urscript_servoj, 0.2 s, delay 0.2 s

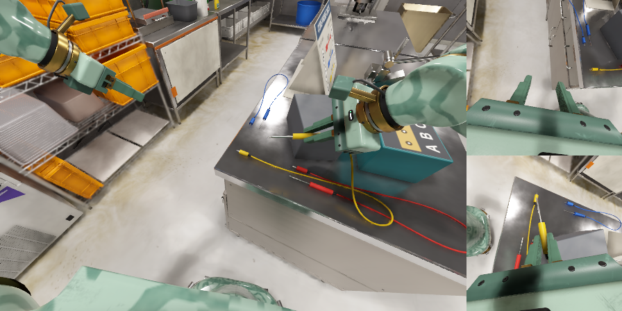R joints 81 49 -56 129 -133 96 -57, 474 -118 155, 37 44 -82, 89 10 45, 13. L joints 89 79 -60 119 -113 84 -14, 513 326 196, 52 -30 -80, -50 -86 0, 50. Torso joints 251. Base. Camera 177 12 428, 61 10 -79, 16 -99 0
servoj([1.4118, 0.8578, -0.9797, 2.2566, -2.3280, 1.6795, -0.9876]) # right
rq_move(226) # right
servoj([1.5619, 1.3818, -1.0485, 2.0743, -1.9805, 1.4620, -0.2443]) # left
rq_move(140) # left
set_torso([0.251])
set_base([0.000, 0.000, 0.0000])

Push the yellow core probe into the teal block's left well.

servoj([1.5742, 1.1013, -0.9965, 2.2991, -2.2679, 1.6526, -1.5385]) # right
rq_move(255) # right
servoj([1.5625, 1.3813, -1.0486, 2.0745, -1.9820, 1.4637, -0.2440]) # left
set_base([0.000, 0.000, -0.0001])
